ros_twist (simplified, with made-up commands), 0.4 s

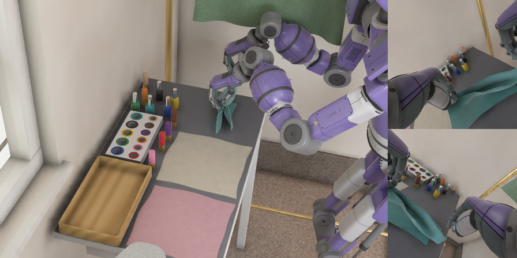R 444 -291 124, -1 -1 -100, 99 -17 0, 0, tips 14 56 118, 22 49 124, 4 50 124, -12 47 122. L 477 -106 123, -1 0 -100, -98 17 1, 0, tips 18 -48 121, 19 -60 126, 4 -52 124, -12 -50 122. Base. Camera 477 1466 1281, 4 -78 -63, -100 -9 4

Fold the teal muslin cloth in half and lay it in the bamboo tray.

right_twist: {linear: {x: 0.000, y: 0.000, z: 0.000}, angular: {x: 0.00, y: 0.00, z: 0.00}}
right_gripper: {position: 0.000}
right_thumb: {thumb_x: 0.000, thumb_y: 0.000, thumb_z: 0.000}
right_index: {index_x: -0.001, index_y: 0.001, index_z: 0.000}
right_middle: {middle_x: 0.000, middle_y: 0.000, middle_z: 0.000}
right_ring: {ring_x: 0.000, ring_y: 0.000, ring_z: 0.000}
left_twist: {linear: {x: 0.000, y: 0.000, z: 0.000}, angular: {x: 0.00, y: 0.00, z: 0.00}}
left_gripper: {position: 0.000}
left_thumb: {thumb_x: 0.000, thumb_y: 0.000, thumb_z: 0.000}
left_index: {index_x: 0.000, index_y: 0.000, index_z: 0.000}
left_middle: {middle_x: 0.000, middle_y: 0.000, middle_z: 0.000}
left_ring: {ring_x: 0.000, ring_y: 0.000, ring_z: 0.000}
cmd_vel: {linear: {x: 0.000, y: 0.000}, angular: {z: 0.000}}
